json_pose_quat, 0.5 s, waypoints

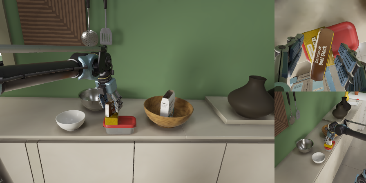R 755 -209 157, 27 -16 -95, -50 -87 0, 72. Camera -113 -283 591, 92 -6 -38, -5 -100 4
{"arm": {"position": [0.755, -0.209, 0.157], "rotation": [0.043, 0.953, -0.256, 0.155], "gripper": 0.072}}

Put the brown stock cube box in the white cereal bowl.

{"arm": {"position": [0.755, -0.209, 0.158], "gripper": 0.022}}
